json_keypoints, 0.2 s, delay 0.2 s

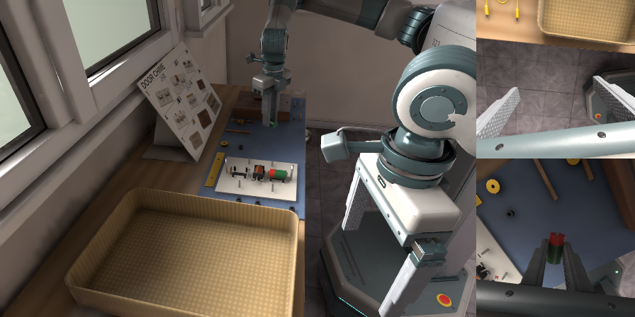R 545 -151 843, -1 -1 -100, -77 -63 1, 25. L 503 486 974, 0 0 -100, 0 -100 0, 128. Base. Camera 704 732 1351, -5 -80 -60, -100 6 0
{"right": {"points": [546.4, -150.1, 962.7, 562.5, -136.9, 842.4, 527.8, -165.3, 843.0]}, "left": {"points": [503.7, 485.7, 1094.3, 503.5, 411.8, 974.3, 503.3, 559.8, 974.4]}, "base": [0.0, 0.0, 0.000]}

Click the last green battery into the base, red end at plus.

{"right": {"points": [606.0, -50.6, 957.0, 611.1, -42.3, 837.0, 600.7, -59.4, 837.0]}, "left": {"points": [503.6, 485.9, 1094.4, 503.5, 411.8, 974.4, 503.3, 559.8, 974.4]}, "base": [-0.1, 0.0, 0.000]}
